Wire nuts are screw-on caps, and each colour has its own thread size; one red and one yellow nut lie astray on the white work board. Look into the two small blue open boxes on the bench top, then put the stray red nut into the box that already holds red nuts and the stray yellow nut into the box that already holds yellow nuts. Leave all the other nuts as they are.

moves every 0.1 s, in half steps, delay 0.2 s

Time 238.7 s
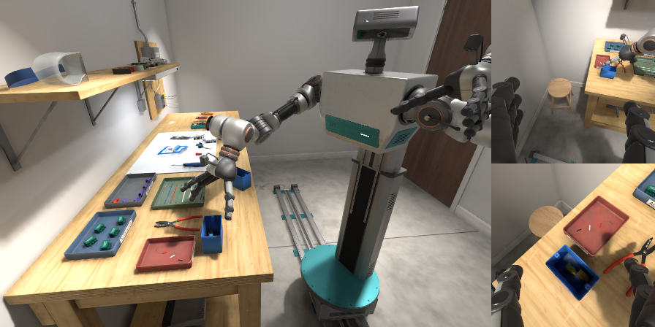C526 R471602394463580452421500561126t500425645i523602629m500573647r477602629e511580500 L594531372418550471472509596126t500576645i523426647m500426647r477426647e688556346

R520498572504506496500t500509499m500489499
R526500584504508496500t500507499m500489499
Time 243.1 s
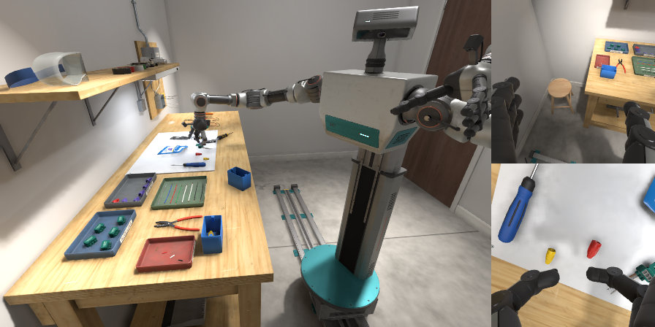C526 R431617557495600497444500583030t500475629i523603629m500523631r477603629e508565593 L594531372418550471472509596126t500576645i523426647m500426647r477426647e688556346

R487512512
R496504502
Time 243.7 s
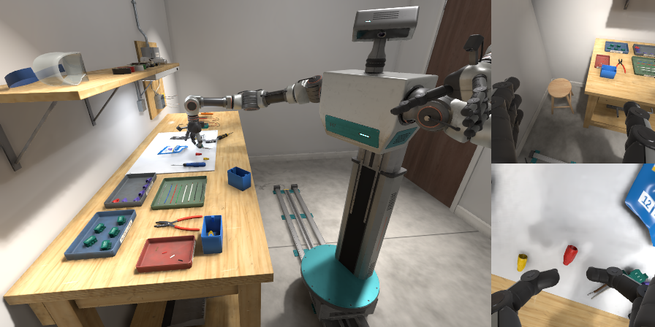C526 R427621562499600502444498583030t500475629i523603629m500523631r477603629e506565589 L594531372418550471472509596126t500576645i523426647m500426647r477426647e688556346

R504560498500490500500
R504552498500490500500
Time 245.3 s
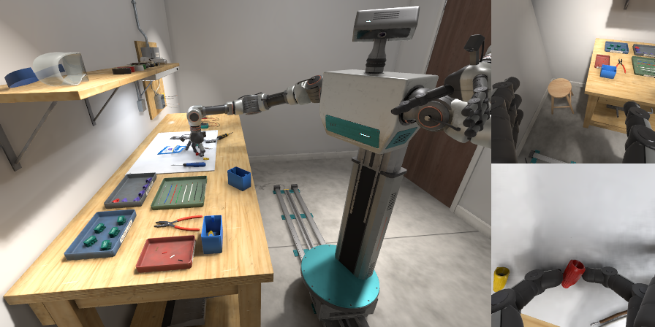C526 R428635562499600501437498578018t500480628i523603629m500516630r477603629e507571588 L594531372418550471472509596126t500576645i523426647m500426647r477426647e688556346

Rt500503501m500495501
Rt500504500m500495500
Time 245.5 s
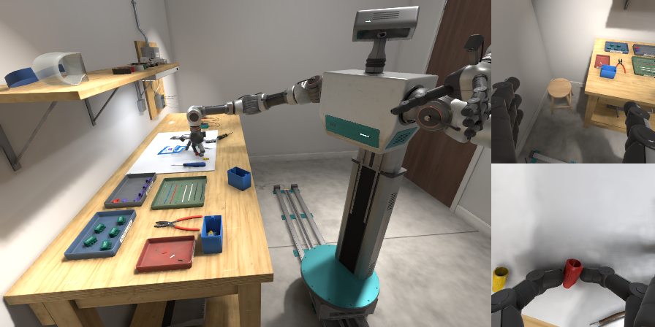C526 R428635562499600501437498578015t500481628i523603629m500514630r477603629e507571588 L594531372418550471472509596126t500576645i523426647m500426647r477426647e688556346

Rt500500499i500499501m500499499r500499501
Rt500502499i500497503m500496497r500497503
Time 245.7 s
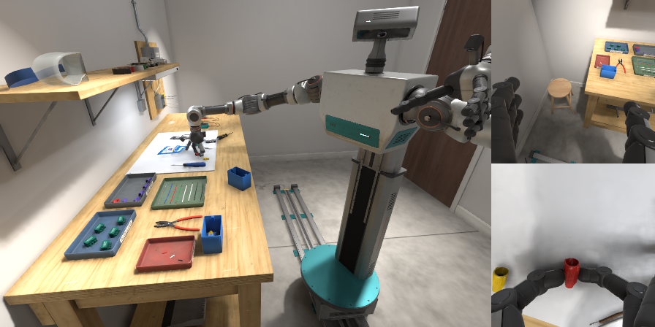C526 R428635562499600501437498578012t500482628i523603629m500512631r477603629e507571588 L594531372418550471472509596126t500576645i523426647m500426647r477426647e688556346

Ri500494505r500494505
Rt500503499i500493506m500495498r500493506
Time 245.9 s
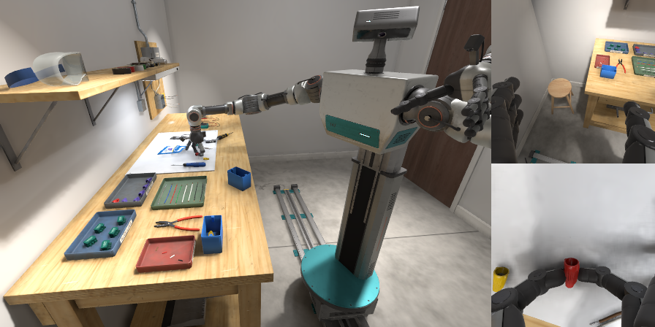C526 R428635562499600501437498578010t500483629i523603629m500511631r477603629e507571588 L594531372418550471472509596126t500576645i523426647m500426647r477426647e688556346

Ri500493506r500493506
Rt500503499i500494505r500494505
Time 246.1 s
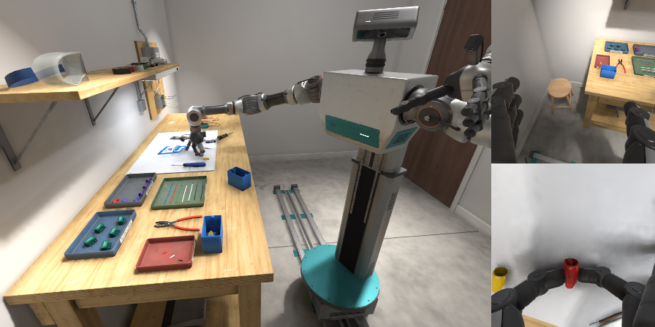C526 R428635562499600501437498578010t500483628i523599632m500510630r477599632e507571588 L594531372418550471472509596126t500576645i523426647m500426647r477426647e688556346

Rt500504499i500494505r500494505
hold
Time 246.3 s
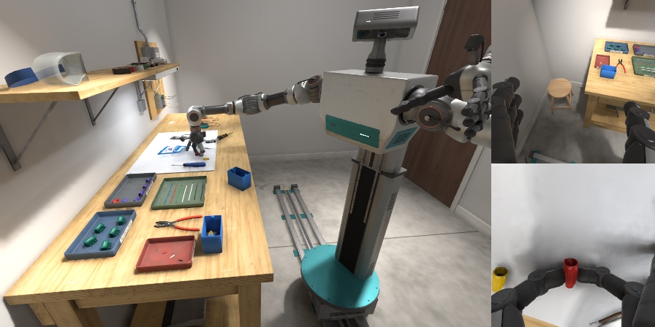C526 R428635562499600502437498578009t500483628i523598634m500510630r477598634e507571588 L594531372418550471472509596126t500576645i523426647m500426647r477426647e688556346

R500496498
R502488498
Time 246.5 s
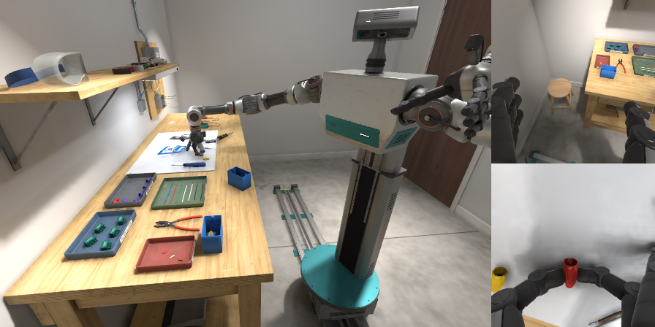C526 R428635562498600502437497578009t500483629i523596635m500510630r477596635e507571588 L594531372418550471472509596126t500576645i523426647m500426647r477426647e688556346

R502476498
R502462498i500498501m500496499r500498501
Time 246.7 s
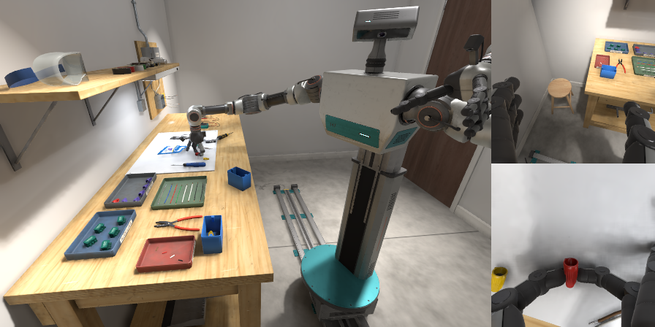C526 R428634562498600502437497578009t500483629i523594636m500510630r477594636e507570589 L594531372418550471472509596126t500576645i523426647m500426647r477426647e688556346

R505446493496500502500t500502499i500500499m500497500r500500499
R511434487494500505500i500501499r500501499
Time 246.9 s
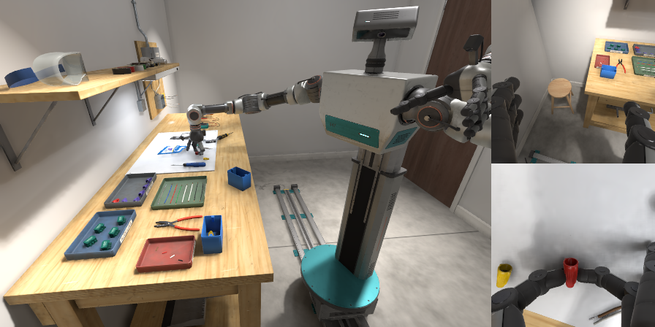C526 R428631562499600502437498578009t500483629i523592638m500510630r477592638e507569589 L594531372418550471472509596126t500576645i523426647m500426647r477426647e688556346

R521428473491502511500i500499500m500497499r500499500
R533426458488504516500t500503499i500498501m500496498r500498501
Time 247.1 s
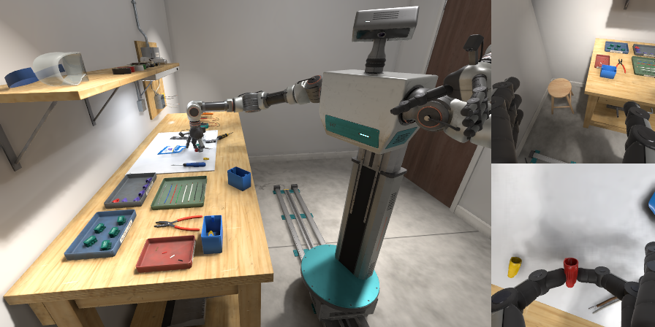C526 R429625561497600500437498578009t500483629i523591638m500510631r477591638e508566592 L594531372418550471472509596126t500576645i523426647m500426647r477426647e688556346

R546436444486506518500
R553448436482506520500
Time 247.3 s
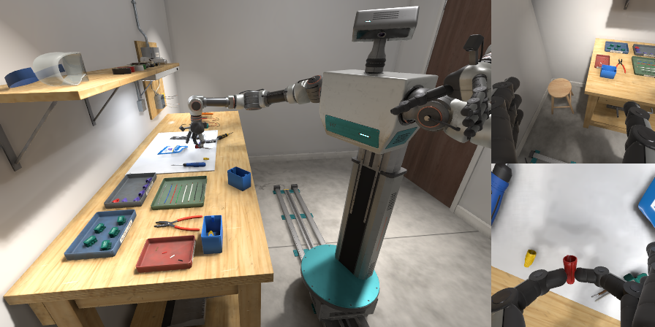C526 R431618558494600498438498578007t500484629i523592637m500509631r477592637e510565595 L594531372418550471472509596126t500576645i523426647m500426647r477426647e688556346

R556462429480506520500t500503499m500496498
R560472425482504520500i500498501m500495498r500498501
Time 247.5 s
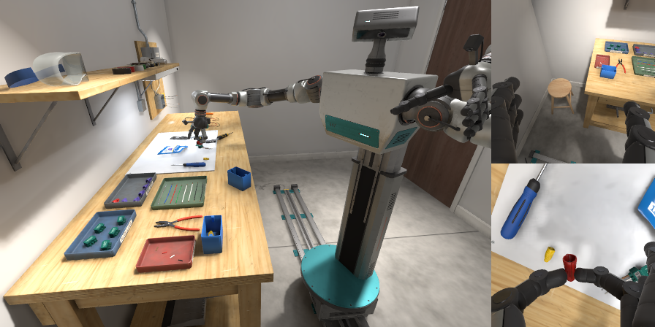C526 R437610550484598492440497580007t500484629i523590639m500509631r477590639e515563603 L594531372418550471472509596126t500576645i523426647m500426647r477426647e688556346

R561480421482504522500t500504498i500497502m500495497r500497502
R561486421480506520500i500495503m500494497r500495503
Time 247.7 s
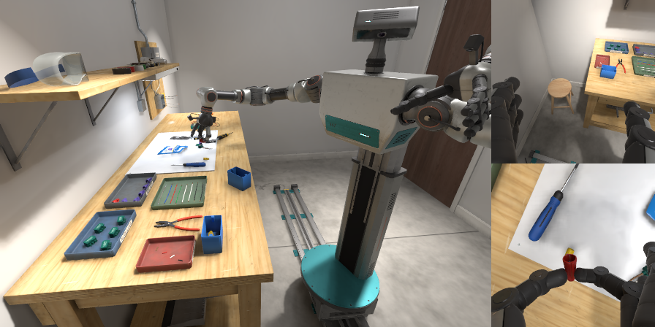C526 R443606542476596486442498582007t500484629i523589639m500509631r477589639e518562607 L594531372418550471472509596126t500576645i523426647m500426647r477426647e688556346

R561488421482504518500i500495503r500495503
R561490419486504518500
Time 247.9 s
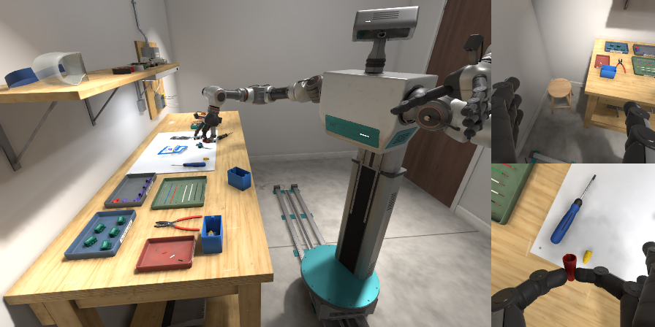C526 R450604533467592480444498583007t500484629i523588640m500509631r477588640e521561610 L594531372418550471472509596126t500576645i523426647m500426647r477426647e688556346

R561496419489504511500i500497502r500497502
R559498419493502507500
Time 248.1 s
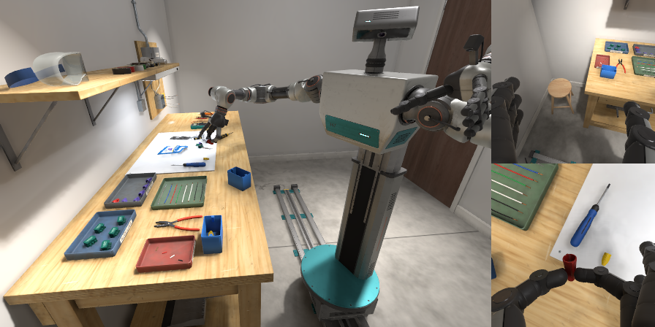C526 R457602525460588476446499584007t500484629i523585642m500509631r477585642e521561610 L594531372418550471472509596126t500576645i523426647m500426647r477426647e688556346

R559498419496504502500
R559500419500504496500
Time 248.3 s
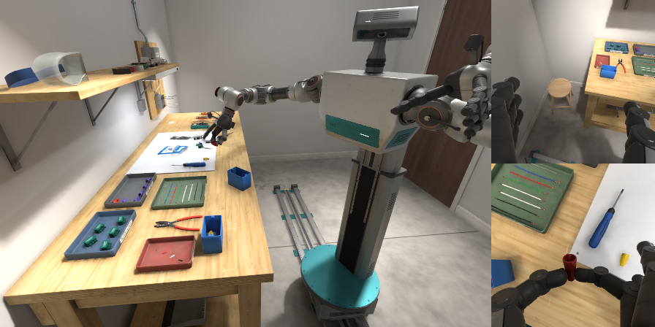C526 R462602518457586474447499585007t500484629i523584642m500509631r477584642e520563609 L594531372418550471472509596126t500576645i523426647m500426647r477426647e688556346

R557500419501504494500
R559504419504506496500
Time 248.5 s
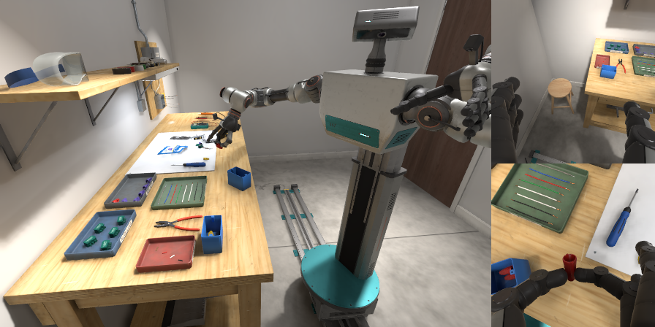C526 R468601509455585473448500586007t500484629i523583643m500509631r477583643e517566603 L594531372418550471472509596126t500576645i523426647m500426647r477426647e688556346

R559506419504506496500
R557508421502506496500
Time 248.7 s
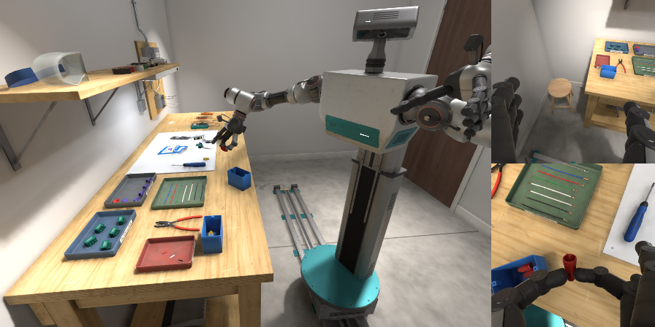C526 R475601500456586474450501586007t500484629i523583643m500509631r477583643e512571595 L594531372418550471472509596126t500576645i523426647m500426647r477426647e688556346

R552508428502506496500
R545510438
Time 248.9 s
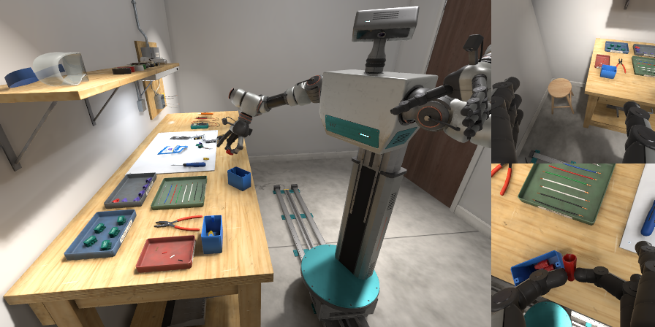C526 R483602489457587477452500588007t500484629i523583643m500509631r477583643e505577579 L594531372418550471472509596126t500576645i523426647m500426647r477426647e688556346

R535510454502502498500
R523510469
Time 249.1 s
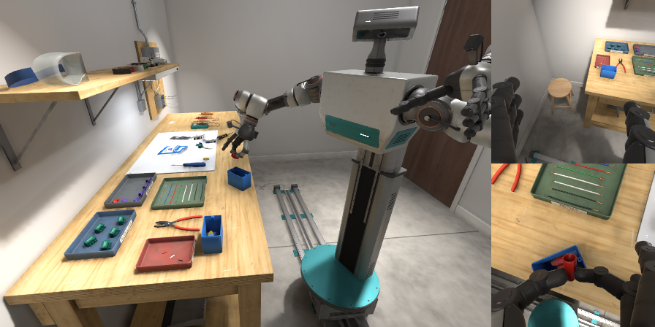C526 R488603483458588478454500589007t500484629i523583643m500509631r477583643e503578574 L594531372418550471472509596126t500576645i523426647m500426647r477426647e688556346

R510506485
R504502498
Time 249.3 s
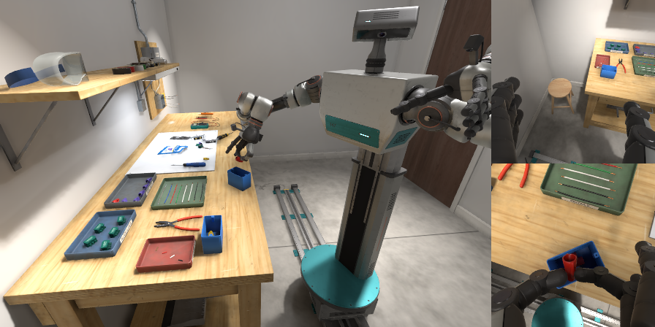C526 R492604477458588479455500589007t500484629i523583643m500509631r477583643e502580567 L594531372418550471472509596126t500576645i523426647m500426647r477426647e688556346

hold
hold
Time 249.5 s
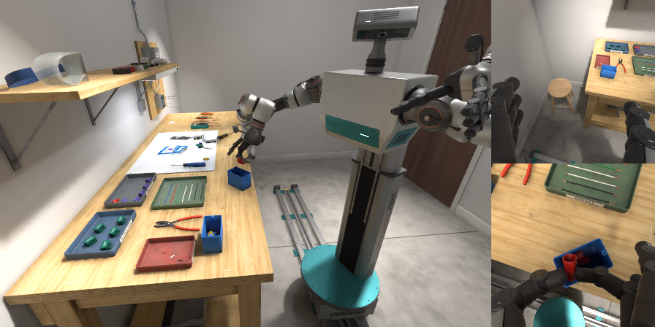C526 R493605475458588479455500589007t500484629i523583643m500509631r477583643e502581565 L594531372418550471472509596126t500576645i523426647m500426647r477426647e688556346

R483502514506496503500
R469506528515494508500
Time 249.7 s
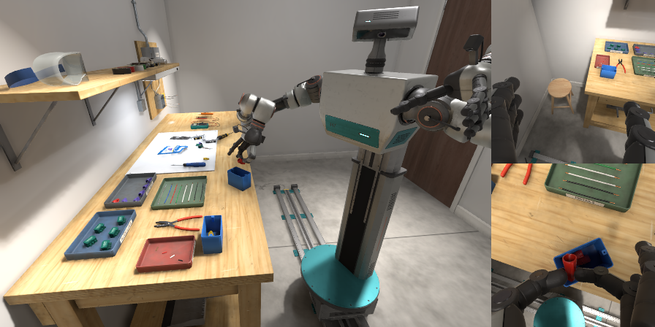C526 R493605476458588479455500589007t500484629i523583643m500509631r477583643e502581565 L594531372418550471472509596126t500576645i523426647m500426647r477426647e688556346

R464522534521490512500
R465538532524488513500
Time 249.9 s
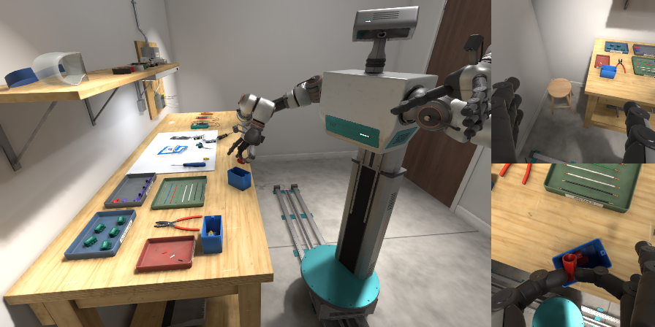C526 R492605477458588480454498589007t500484629i523583643m500509631r477583643e502580566 L594531372418550471472509596126t500576645i523426647m500426647r477426647e688556346

R478546521517492510500
R493548507
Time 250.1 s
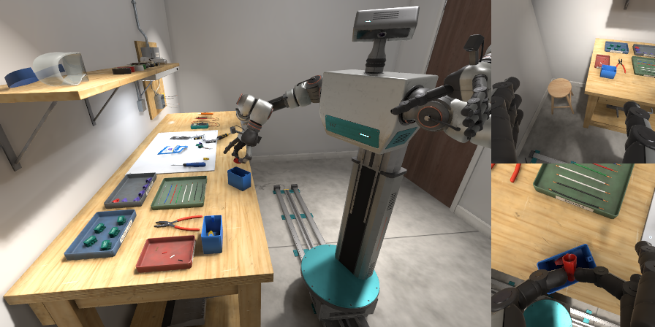C526 R487609481453588487450486585007t500484629i523583643m500509631r477583643e502578569 L594531372418550471472509596126t500576645i523426647m500426647r477426647e688556346

R500538500502500502500
R500524500
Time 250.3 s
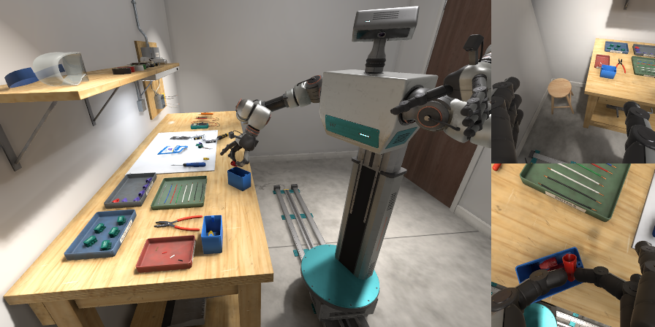C526 R485614483451587491449480583007t500484629i523583643m500509631r477583643e503580570 L594531372418550471472509596126t500576645i523426647m500426647r477426647e688556346

R500512500
R500504500
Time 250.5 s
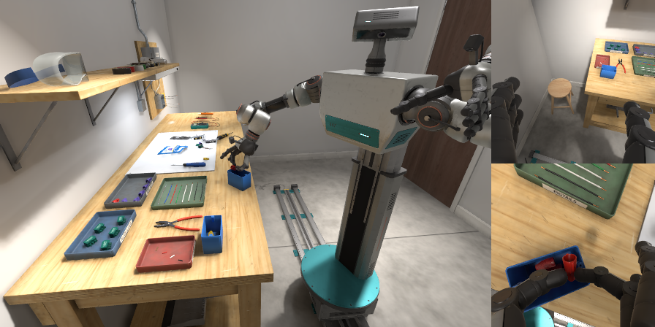C526 R485617483451586491449479583007t500484629i523583643m500509631r477583643e503580570 L594531372418550471472509596126t500576645i523426647m500426647r477426647e688556346

hold
hold
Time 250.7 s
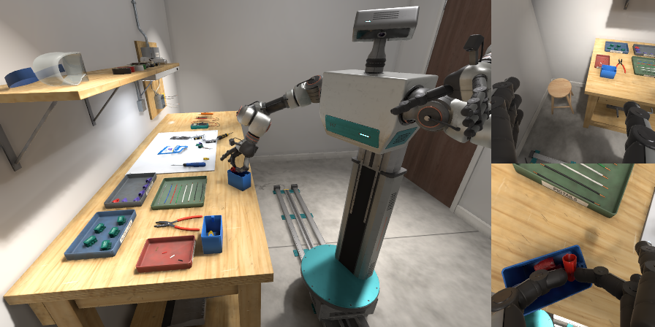C526 R485619483451586491449479583007t500484629i523583643m500509631r477583643e503581570 L594531372418550471472509596126t500576645i523426647m500426647r477426647e688556346

Rm500496498
Rt500501499m500498499
Rt500499500m500501500
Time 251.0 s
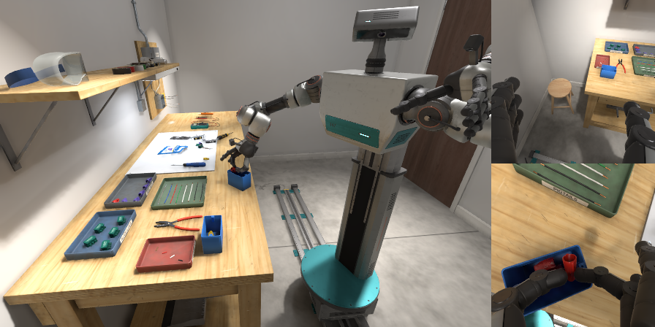C526 R485619483451586491449479583007t500484629i523583643m500509631r477583643e503581570 L594531372418550471472509596126t500576645i523426647m500426647r477426647e688556346

Rt500498500
Rt500497500m500503500
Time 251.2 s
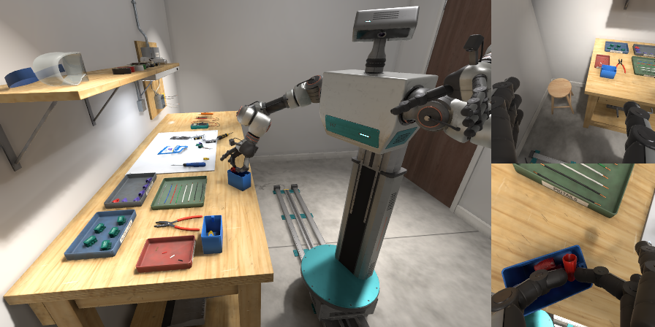C526 R485619483451586491449479583007t500484629i523583643m500509631r477583643e503581570 L594531372418550471472509596126t500576645i523426647m500426647r477426647e688556346

Rt500495500i500507496m500508500r500507496
Rt500490502i500513492m500513500r500513492
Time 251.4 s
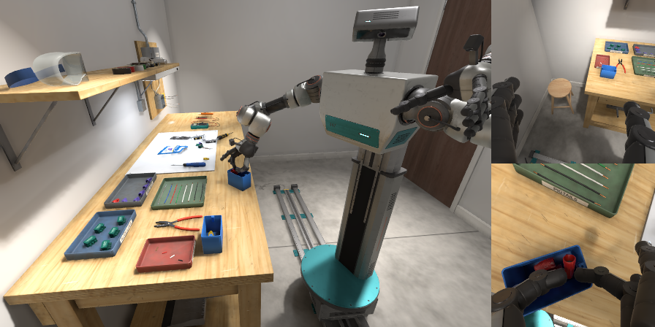C526 R485619483451586491449479583009t500483629i523583643m500510631r477583643e503581570 L594531372418550471472509596126t500576645i523426647m500426647r477426647e688556346

Rt500492501i500513491r500513491
Rt500495500i500512491r500512491
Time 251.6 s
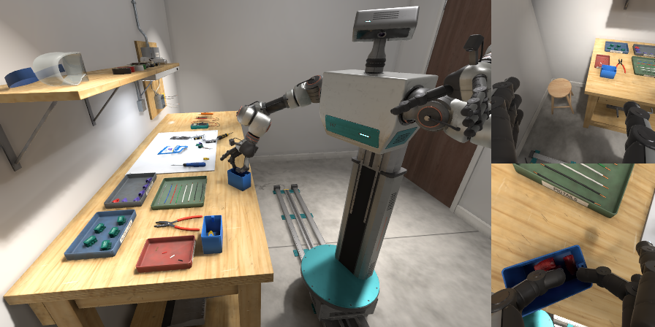C526 R485619483451586491449479583018t500480629i523588640m500515631r477588640e503581570 L594531372418550471472509596126t500576645i523426647m500426647r477426647e688556346

Ri500509493r500509493
Rt500500499i500507495r500507495
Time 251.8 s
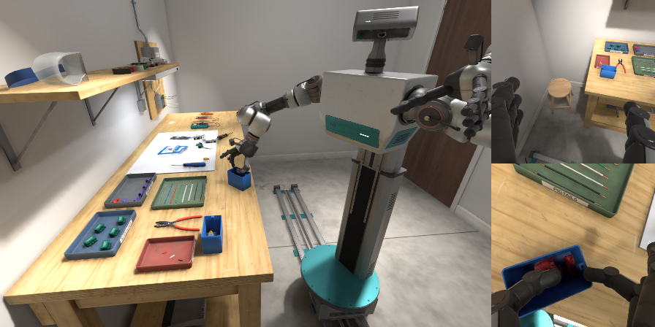C526 R485619483451586491449479583027t500476630i523594636m500521631r477594636e503581570 L594531372418550471472509596126t500576645i523426647m500426647r477426647e688556346

Ri500504497r500504497
hold
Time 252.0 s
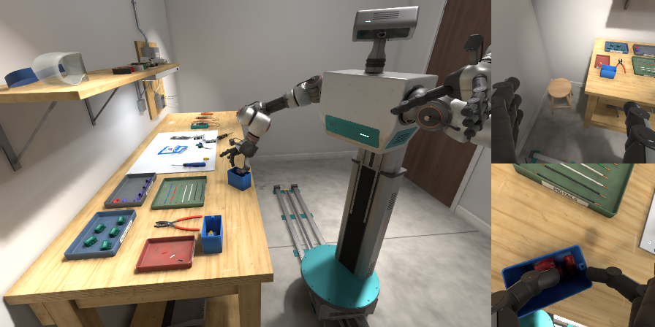C526 R485619483451586491449479583030t500475629i523601631m500522631r477601631e503581570 L594531372418550471472509596126t500576645i523426647m500426647r477426647e688556346

hold
hold
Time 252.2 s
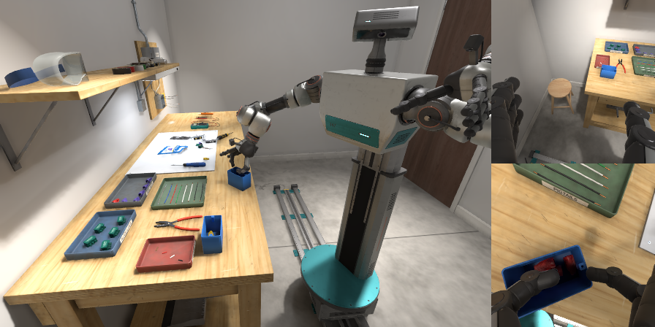C526 R485619483451586491449479583030t500475629i523602630m500523631r477602630e503581570 L594531372418550471472509596126t500576645i523426647m500426647r477426647e688556346

R500488502
R496472504
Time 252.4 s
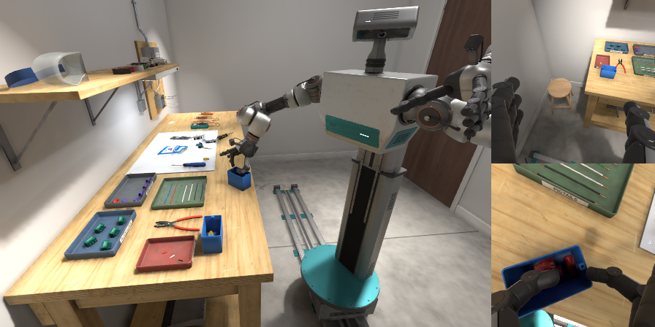C526 R485619483451586491449479583029t500475629i523602630m500523631r477602630e503581570 L594531372418550471472509596126t500576645i523426647m500426647r477426647e688556346

R488460517498502500500
R478456533494506499500
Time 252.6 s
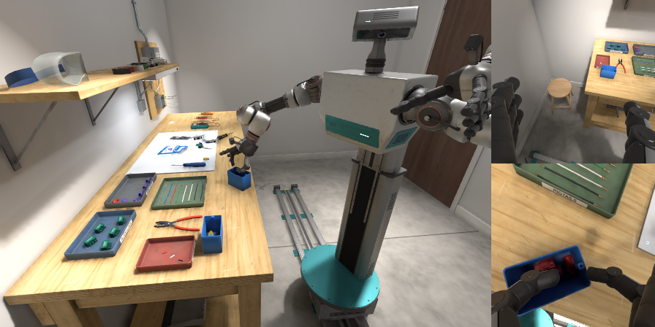C526 R484616484450586491449479583029t500475629i523602630m500523631r477602630e503580570 L594531372418550471472509596126t500576645i523426647m500426647r477426647e688556346

R462464557486512498500
R448478576480518498500
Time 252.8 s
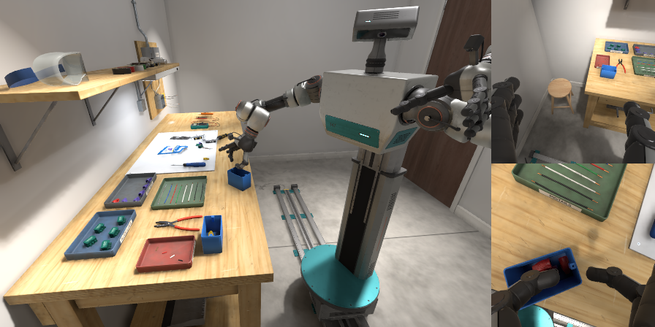C526 R482611487451586490451481585029t500475629i523602630m500523631r477602630e503577574 L594532372418550471472509596126t500576645i523426647m500426647r477426647e688556346

R443492585478520499500
R441500585479520496500
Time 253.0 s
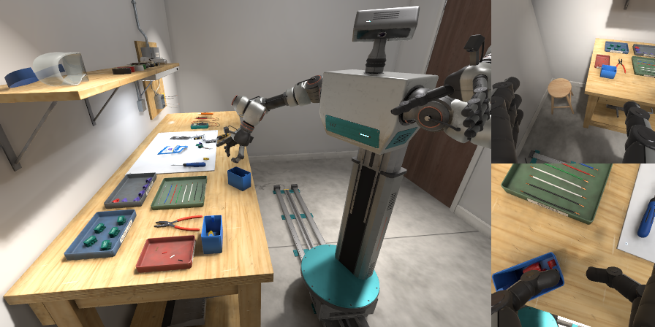C526 R476608495450586487456488589029t500475629i523602630m500523631r477602630e506574585 L594532372418550471472509596126t500576645i523426647m500426647r477426647e688556346

R441506585487518491500
R443510583496516484500
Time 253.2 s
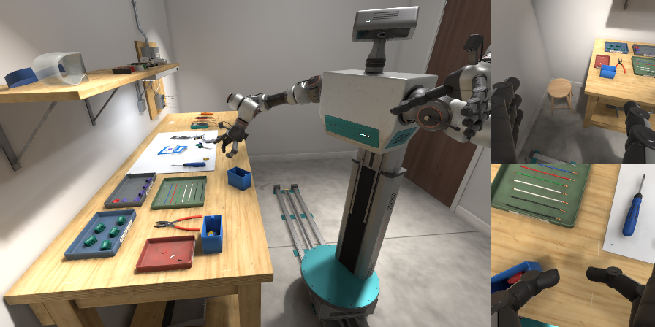C526 R470608505451585484463496593029t500475629i523602630m500523631r477602630e512570595 L594531373418550471472509596126t500576645i523426647m500426647r477426647e688556346

R444512577501516478500
R446512571505516473500
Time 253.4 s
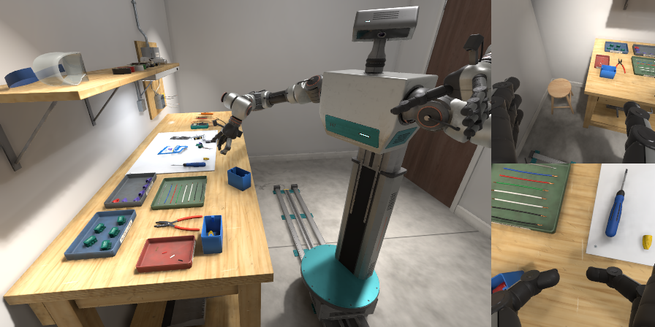C526 R464609514455588485469500595029t500475629i523602630m500523631r477602630e515567601 L594531372418550471472509596126t500576645i523426647m500426647r477426647e688556346

R449512566509514469500
R453514562509514469500
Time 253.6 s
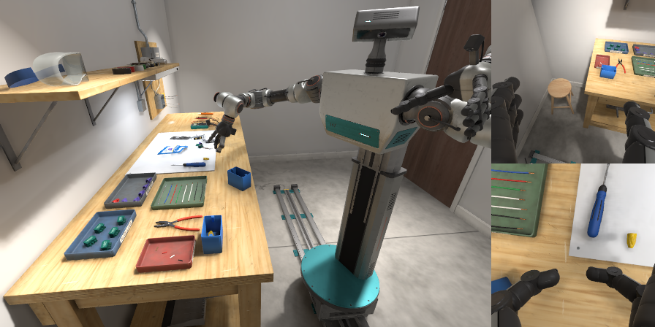C526 R458611522463592489475502597029t500475629i523602630m500523631r477602630e516566603 L594531372418550471472509596126t500576645i523426647m500426647r477426647e688556346

R452518560509516471500
R454522560509514471500
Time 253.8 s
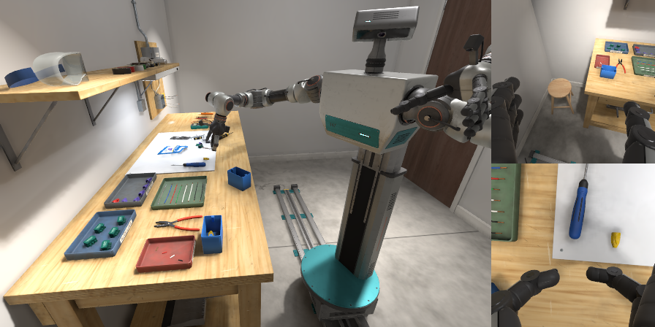C526 R453612529475597494480501598029t500475629i523602630m500523631r477602630e514566601 L594531372418550471472509596126t500576645i523426647m500426647r477426647e688556346

R458526559507512473500
R462528553505512477500
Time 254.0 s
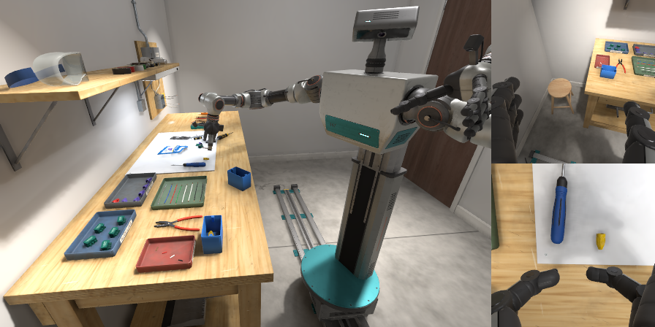C526 R448615536486599498486501599029t500475629i523602630m500523631r477602630e512567598 L594531372418550471472509596126t500576645i523426647m500426647r477426647e688556346

R470526540506510483500
R481522524505506491500
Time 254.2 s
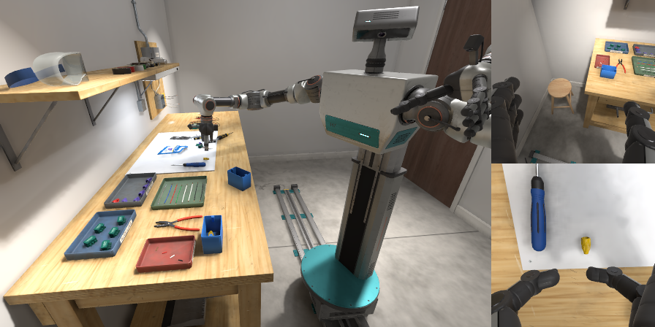C526 R444617541494600499489500599029t500475629i523602630m500523631r477602630e511567596 L594531372418550471472509596126t500576645i523426647m500426647r477426647e688556346

R491514511
hold
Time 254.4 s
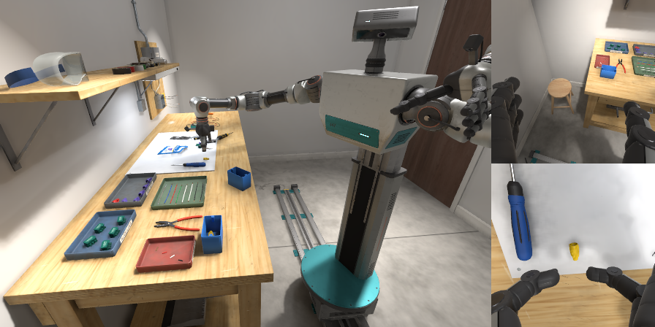C526 R441620545500600501493499600029t500475629i523602630m500523631r477602630e509568593 L594531372418550471472509596126t500576645i523426647m500426647r477426647e688556346

hold
hold
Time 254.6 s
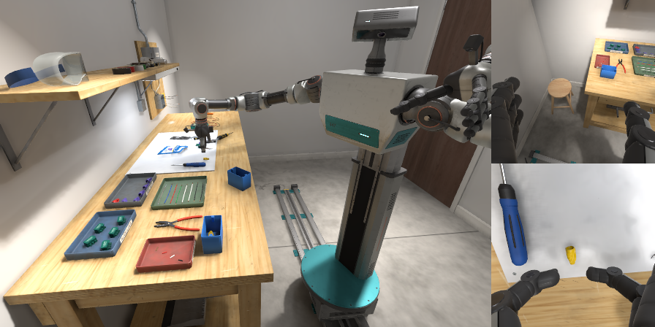C526 R441621546500600502493498600029t500475629i523602630m500523631r477602630e509568592 L594531372418550471472509596126t500576645i523426647m500426647r477426647e688556346

R502528500
R504554500
